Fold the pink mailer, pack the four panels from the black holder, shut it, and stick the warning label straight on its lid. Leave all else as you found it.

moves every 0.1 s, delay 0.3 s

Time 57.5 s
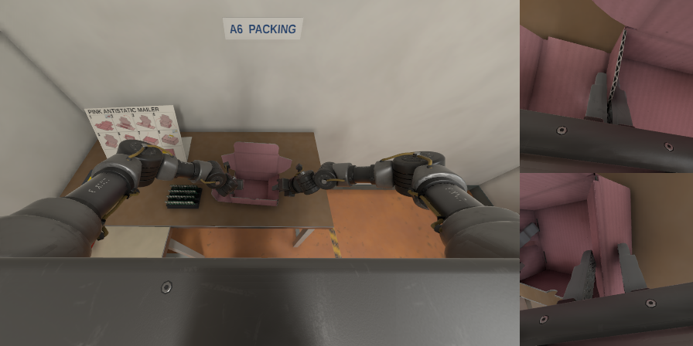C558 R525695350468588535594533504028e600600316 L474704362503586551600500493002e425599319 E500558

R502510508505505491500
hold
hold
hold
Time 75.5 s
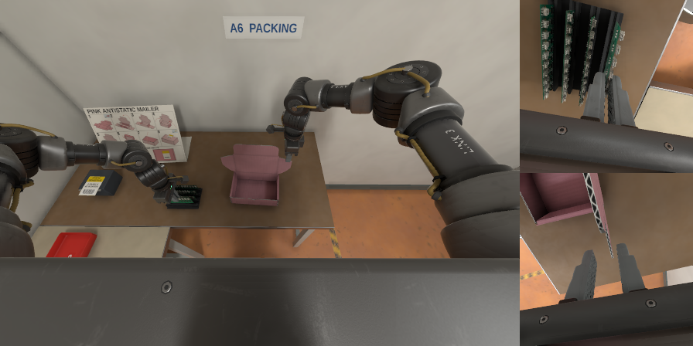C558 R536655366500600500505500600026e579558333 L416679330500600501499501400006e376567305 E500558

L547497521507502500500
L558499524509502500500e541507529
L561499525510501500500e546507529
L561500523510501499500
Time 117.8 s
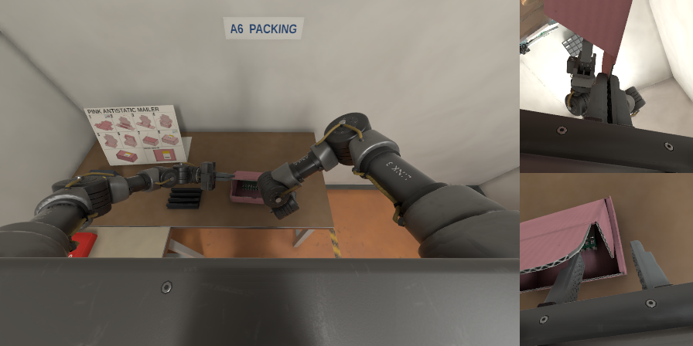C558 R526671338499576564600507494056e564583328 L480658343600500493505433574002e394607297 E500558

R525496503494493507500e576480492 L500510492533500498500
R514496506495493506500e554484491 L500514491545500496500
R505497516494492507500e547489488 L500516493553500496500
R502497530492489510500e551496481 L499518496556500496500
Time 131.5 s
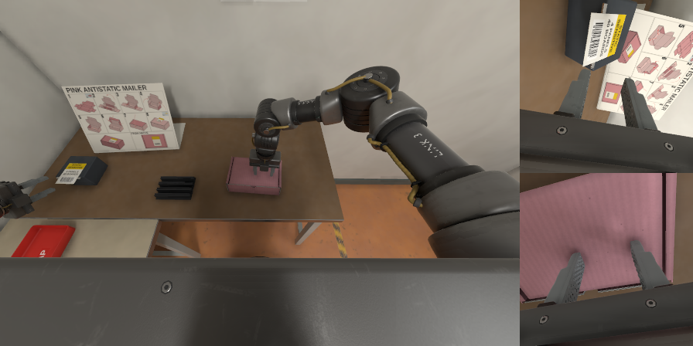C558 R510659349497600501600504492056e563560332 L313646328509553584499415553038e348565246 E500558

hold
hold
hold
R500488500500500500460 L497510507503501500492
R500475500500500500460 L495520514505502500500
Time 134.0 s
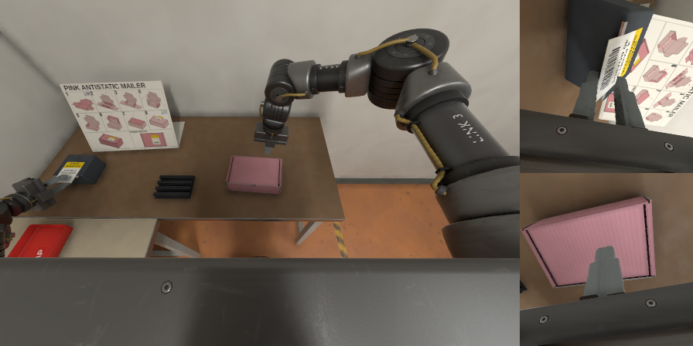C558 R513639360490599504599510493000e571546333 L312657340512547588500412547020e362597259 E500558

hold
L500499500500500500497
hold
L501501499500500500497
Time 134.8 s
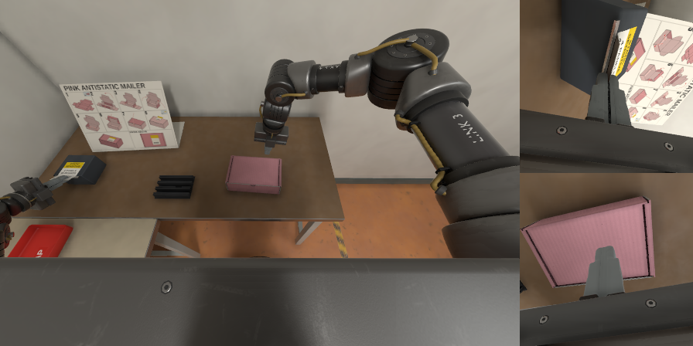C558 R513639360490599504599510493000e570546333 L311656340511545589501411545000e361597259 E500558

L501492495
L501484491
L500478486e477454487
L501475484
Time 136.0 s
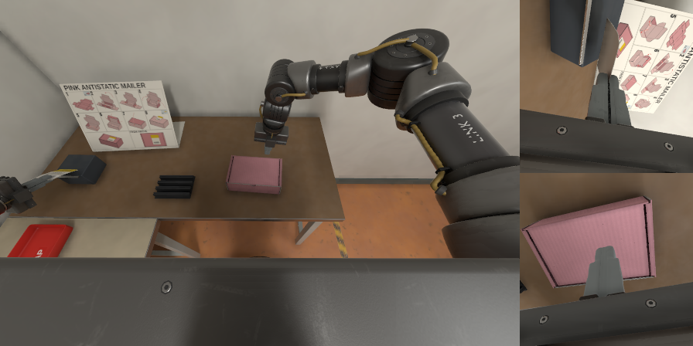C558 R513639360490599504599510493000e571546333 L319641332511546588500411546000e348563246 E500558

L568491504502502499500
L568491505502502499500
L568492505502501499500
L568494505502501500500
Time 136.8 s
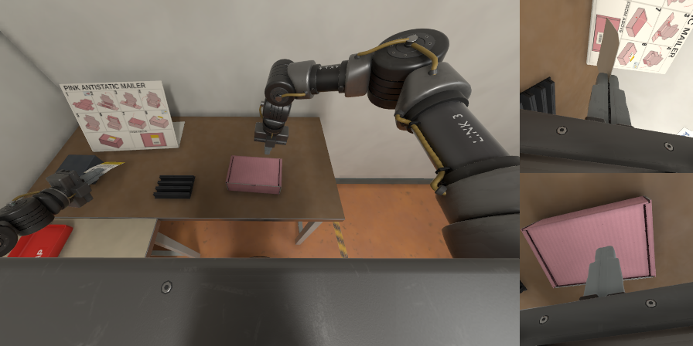C558 R513639360490599504599510493000e571546333 L373634336513541590502409541000e347556240 E500558

L567503505503501500500e510534539
L568503506503501500500
L568504505502501500500
L568504505502501500500
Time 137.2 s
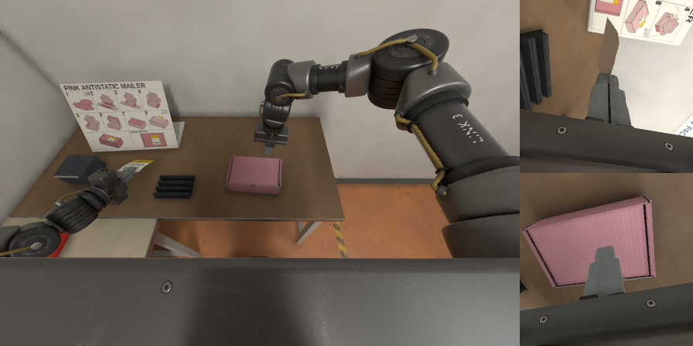C558 R513639360490599504599510493000e571546333 L401635339514538591501408538000e349568253 E500558

L567504504502501500500
L568504504502501500500e546568525
L567503505503500500500e552574508
L568503504503500500500e560577493
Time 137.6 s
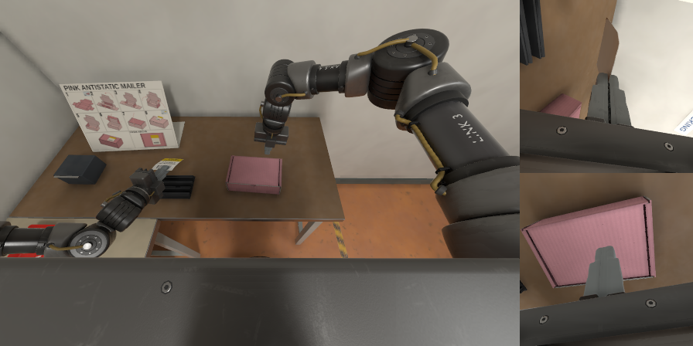C558 R513639360490599504599510493000e571546333 L429637341515536592502407536000e361590269 E500558

L566503504503500500500e567574482
L567503504e575568476
L567503504502501500500e581559471
L567503505503501500500e580544477
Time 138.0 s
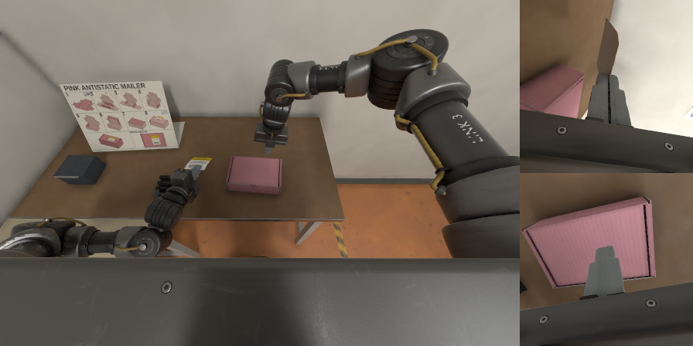C558 R513639360490599504599510493000e571546333 L457639343516533593502406533000e385621268 E500558

L567503505503501500500e576528491
L568502505503501500500e571516502
L566503504e565509506
L552504503502501500500
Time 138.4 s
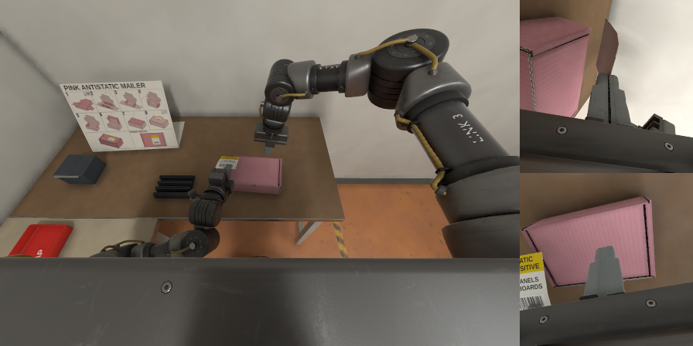C558 R513639360490599504599510493000e571546333 L484640345516530594502405530000e418640260 E500558

L534505502
L518509501
L508512500
L503509500
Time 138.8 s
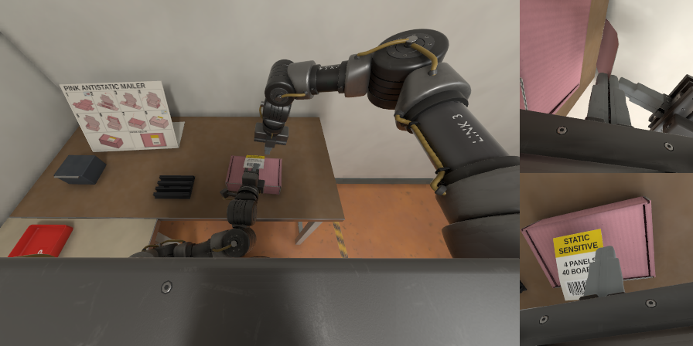C558 R513639360490599504599510493000e570546333 L506642347517528595502404528000e439643262 E500558

hold
hold
hold
R493512500 L499507498
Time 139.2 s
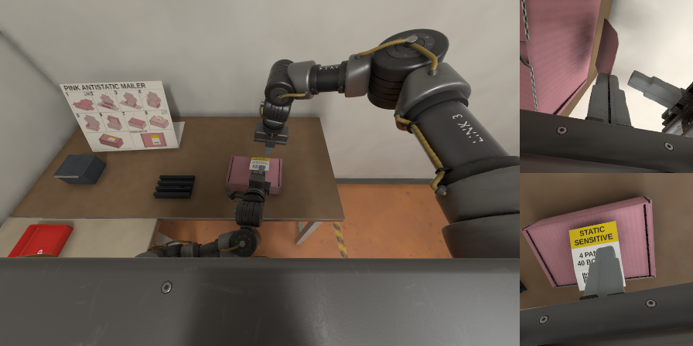C558 R513639360490599504599510493000e571546333 L509645347517528595502404528000e441643262 E500558

R487525500500499500500 L499513497
R485531500 L499516497
R488529502 L499515498
R491526502 L500513498
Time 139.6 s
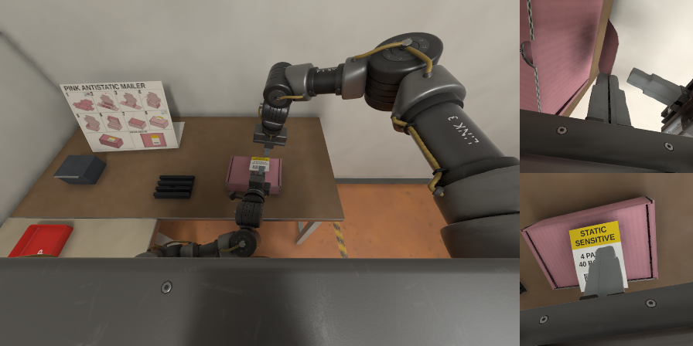C558 R510644360490599504599510493000e567550333 L508648346517528595502404528000e440643261 E500558

R495522501 L501510498
R498517501 L501506498
R499512500
R499508500
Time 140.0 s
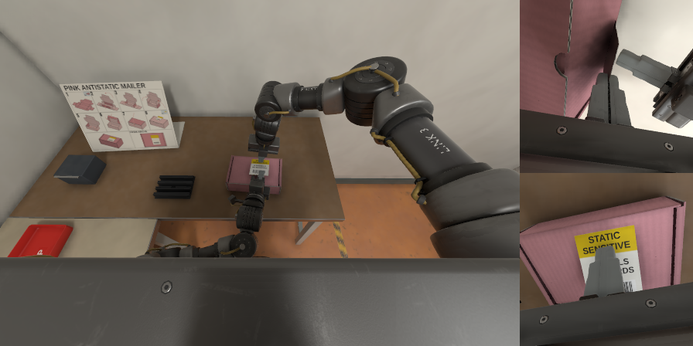C558 R506654361490599504599510494000e562556333 L508653346517528595502404528000e439643259 E500558

R500506500
R500505500
hold
hold
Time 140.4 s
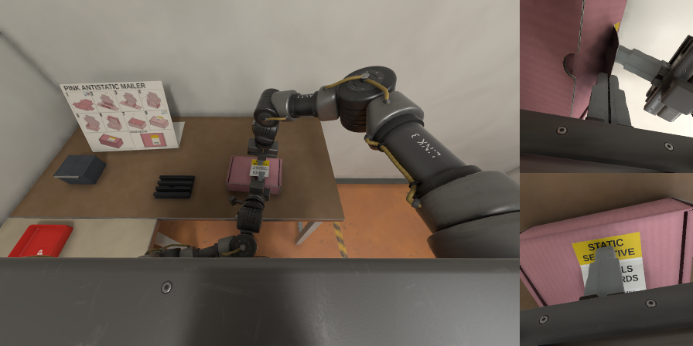C558 R506658361490599504599510493000e561561332 L508654345517528595502404528000e439643259 E500558

hold
L500500500501500500510
hold
hold
hold
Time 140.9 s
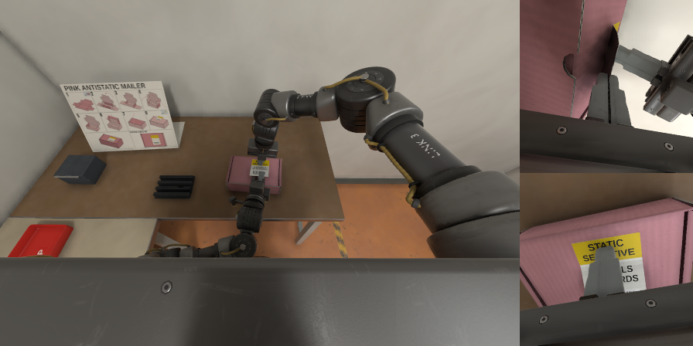C558 R506658361490599504599510493000e560561332 L508654346517528595502404528000e439643259 E500558

hold
hold
L499499498
L498498494
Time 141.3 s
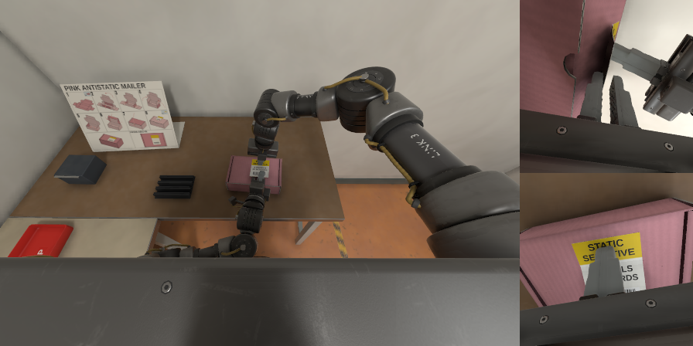C558 R506658361490599504599510493000e560561332 L508654346517527595502404527010e439643259 E500558

L497497487
L496495481e496502490
R500501499 L492492477e494503481
R500496498 L485488475e491504470
R499494489 L480487478e487503472
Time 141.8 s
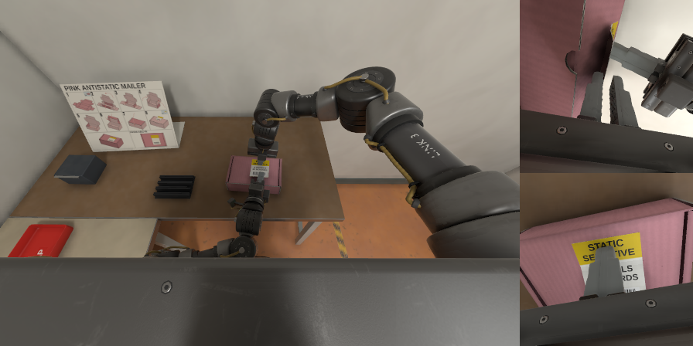C558 R506658361490599504599510493000e560561332 L508653341518527595502404527010e438644256 E500558

R498496475 L479487485e485501480
R498502472 L471486493500500500500e478499481
R499508484 L456482497e464496484
R500509495 L443478499e449491492
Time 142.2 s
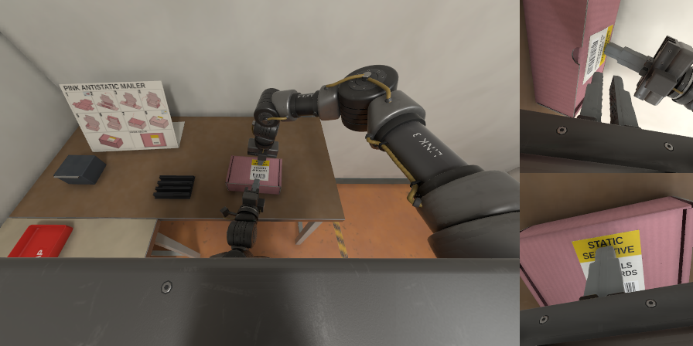C558 R506657358490599504599510494000e563560332 L501648332518527595502404527010e433645246 E500558

R499505500 L438476499e441486499
R499501500 L450481500
R499496499 L476491500
R498494490 L495497501
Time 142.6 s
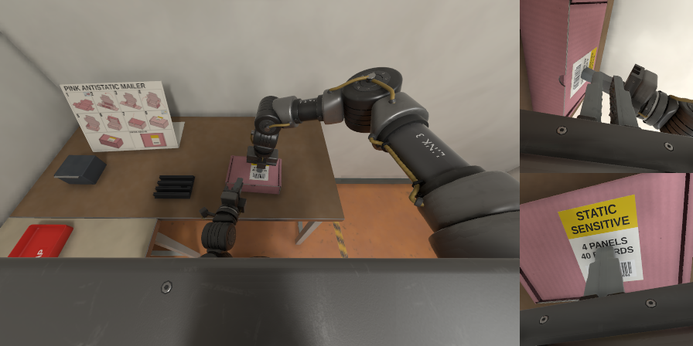C558 R505659352490599505599510493000e563561333 L482640330518528594502404528010e414642242 E500558

R499497477
R499502474
R499508484
R499508495 L499501500
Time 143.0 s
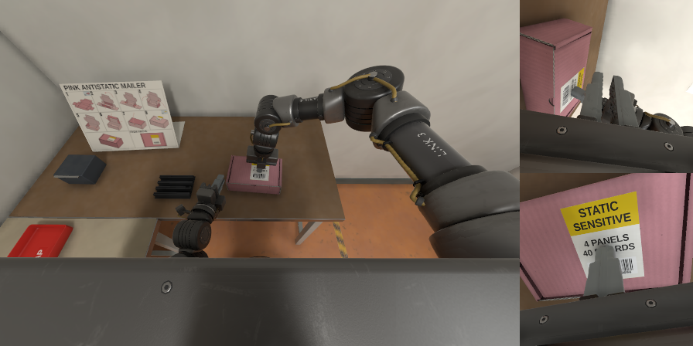C558 R505657349490599504599510493000e565560332 L473636330518528594502404528010e408639241 E500558

R499505500
R500495500e499493501
R501480500
R505470501
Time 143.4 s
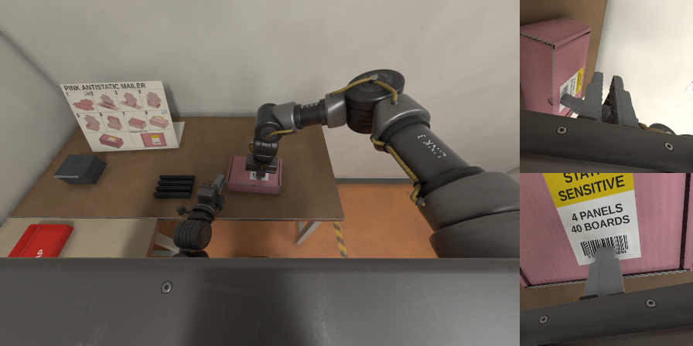C558 R505659343490599505599510493000e565562333 L473636330518527595502404527010e408639242 E500558

R510473500
R520481500
R531485501
R543486501
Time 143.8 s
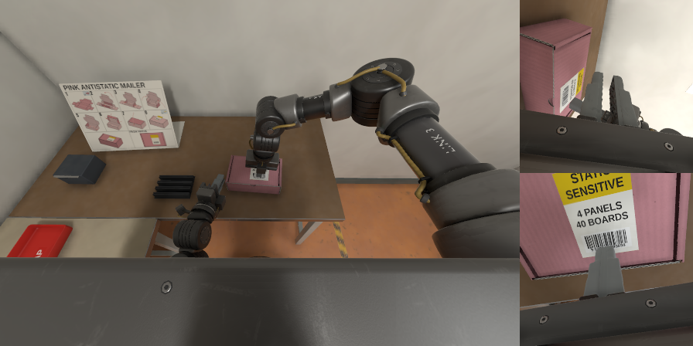C558 R506650343490599505599510493000e569554333 L473636330518527595502404527010e408640241 E500558

R554484501
R559482501e556482490
R562481501e558480486 Le499498500
R548485500
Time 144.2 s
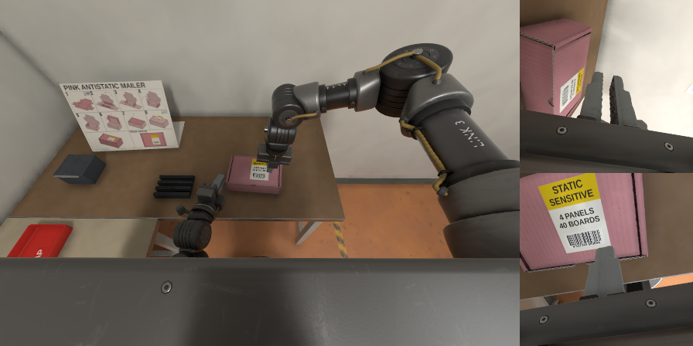C558 R520644344490599505599510493000e585549332 L473636330518527595502404527010e408639241 E500558

R523493500
R505500500
hold
R499500500
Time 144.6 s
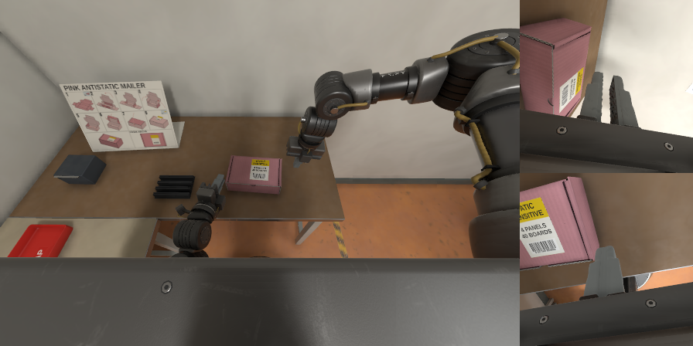C558 R542638344490599505599511493000e603544328 L472636330518527595502404527010e407640242 E500558

hold
hold
R501500499 L501500499
hold
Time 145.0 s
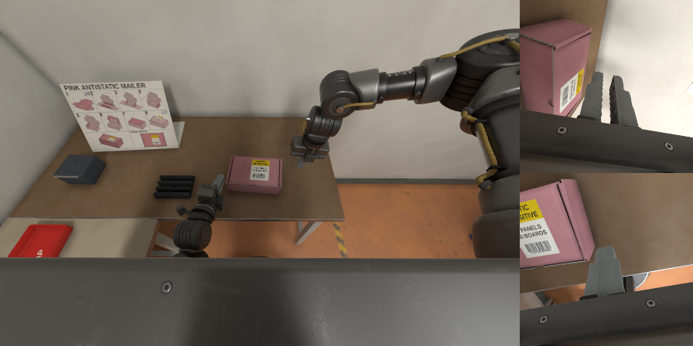C558 R542638344490599504599510494000e603544328 L473637330518527595502404527010e408639241 E500558

R500500500
hold
hold
R505495496500500500540 L496495497500500500540
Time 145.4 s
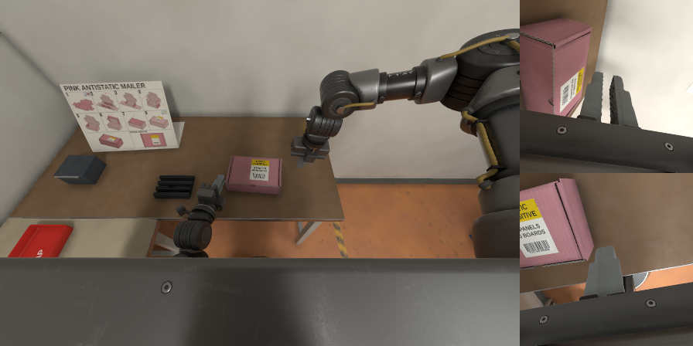C558 R542638344490599504599510494000e603544328 L473637330518527595502404527010e408640241 E500558

R509490492500500500540 L490490493500500500540
R511487490500500500540 L487488491500500500540
R510488489500500500540 L488488492501500500540
R507493494500500500540 L492492495501500500531
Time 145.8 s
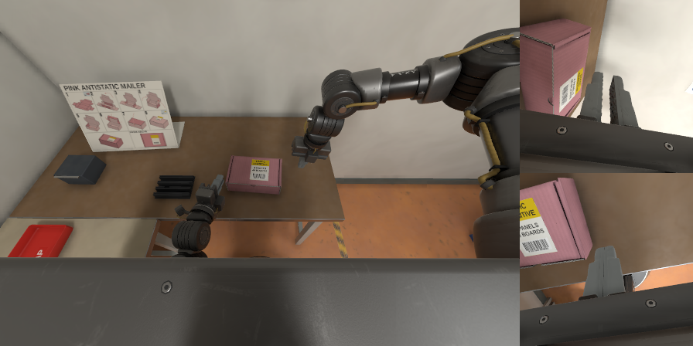C558 R545636342490599504599510493013e605542326 L471635328518528594502404528024e407639240 E500558

R502498498500500500528 L497497499500500500500
L500500501
R500500501
hold
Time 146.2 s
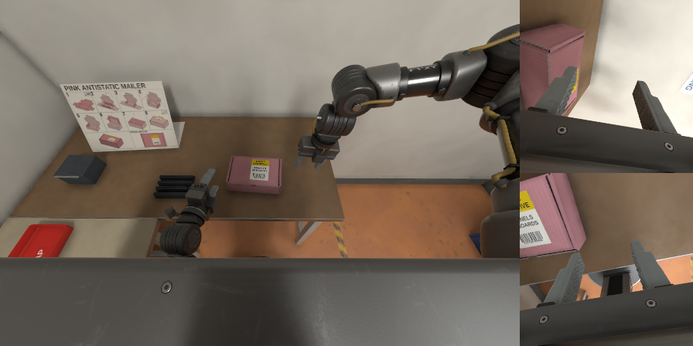C558 R547633340490599505599510494070e609540325 L467631326518527595502404527070e404638238 E500558

hold
hold
R499500500
hold
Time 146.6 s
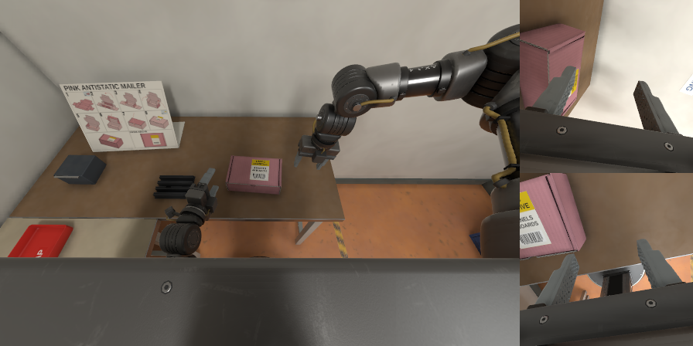C558 R547633340490599505599510494070e609540325 L467632327518527595502404527070e404638238 E500558

hold
hold
hold
hold
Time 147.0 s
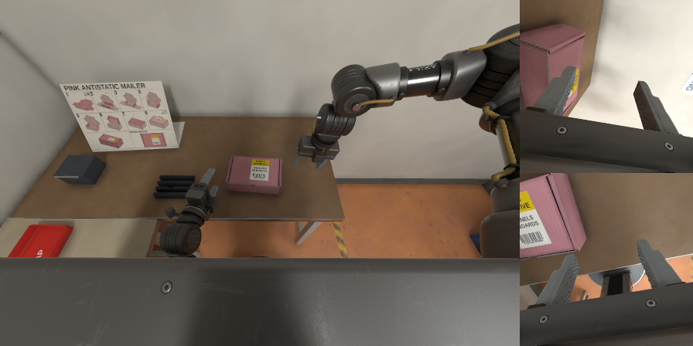C558 R547633340490599505599510493070e609540325 L468632326518527595502404527070e405638238 E500558

hold
hold
hold
hold
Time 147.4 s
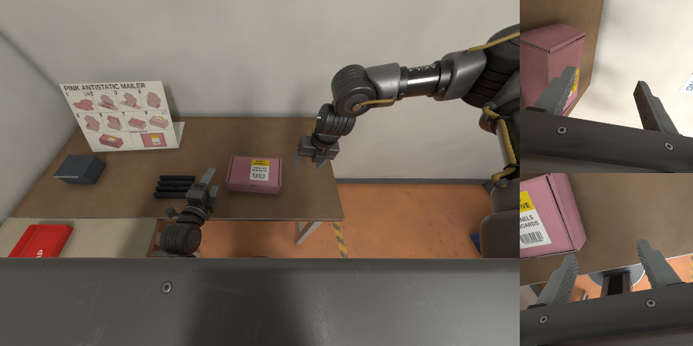C558 R547633340490599505599510494070e609540325 L468632326518527595502404527070e404638238 E500558

hold
hold
hold
hold
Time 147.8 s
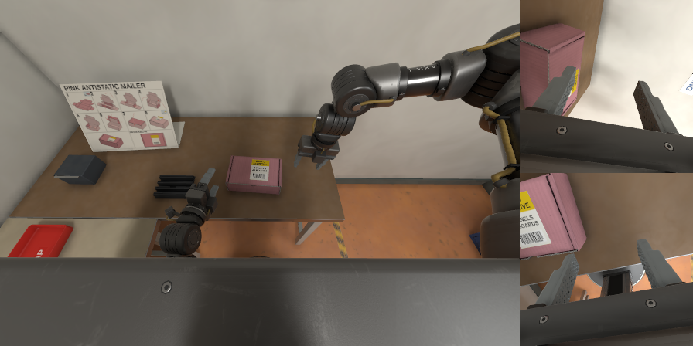C558 R547633340490599505599510494070e609540325 L468632326518527595502404527070e405638238 E500558

done
